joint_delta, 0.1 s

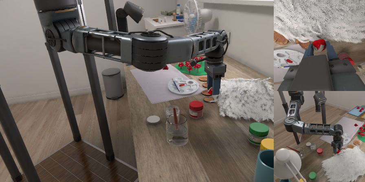R joints 3 84 -95 88 84 -85 42, 772 373 53, 0 0 -100, 70 -72 0, 45. Torso joints 228. Camera 1074 -456 469, -61 67 -42, 77 63 -11

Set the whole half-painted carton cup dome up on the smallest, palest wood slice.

R520489487530492513511499
